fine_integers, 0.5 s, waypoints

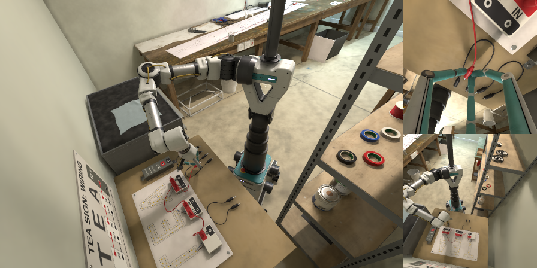R 442 -191 43, -28 1 -96, -36 -93 9, 7, tips 0 -14 199, 5 7 197, -4 6 197. Base. Camera 860 178 835, -56 -42 -72, -50 86 -11
44220,-19149,4271,30167,-5834,-4280,668,0,-1354,19868,474,652,19693,-428,631,19701,0,0,0

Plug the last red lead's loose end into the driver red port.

44954,-28594,7197,27071,-8501,6135,0,0,290,19318,-410,-457,19184,665,-474,19102,24,50,9
